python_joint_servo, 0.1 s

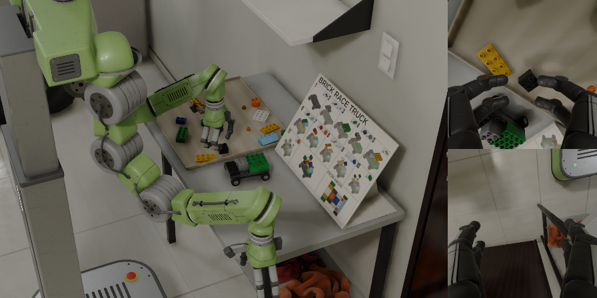R joints 55 -6 44 79 108 162 -29, 311 -529 101, 0 0 -100, 14 99 0, 126, tips 18 -74 147, 18 74 147, -18 74 147, -18 -74 147. L joints -14 -1 23 91 126 140 -1, 479 102 48, 8 -1 -100, 77 64 5, 39, tips 18 28 130, 18 -28 131, -18 -28 130, -18 28 130. Torso joints 655. Base. Camera -258 -1593 1439, 32 73 -61, 91 -41 0
right.servo_j([0.964, -0.099, 0.770, 1.378, 1.885, 2.820, -0.513])
right.gripper.move(0.126)
right.move_thumb(0.018, -0.074, 0.147)
right.move_index(0.018, 0.074, 0.147)
right.move_middle(-0.018, 0.074, 0.147)
right.move_ring(-0.018, -0.074, 0.147)
left.servo_j([-0.237, -0.016, 0.409, 1.585, 2.198, 2.441, -0.014])
left.gripper.move(0.039)
left.move_thumb(0.018, 0.028, 0.130)
left.move_index(0.018, -0.028, 0.131)
left.move_middle(-0.018, -0.028, 0.130)
left.move_ring(-0.018, 0.028, 0.130)
torso.move(0.655)
base.move(0.000, 0.000, 0.000)

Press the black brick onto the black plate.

left.servo_j([-0.238, -0.004, 0.455, 1.506, 2.199, 2.450, -0.349])
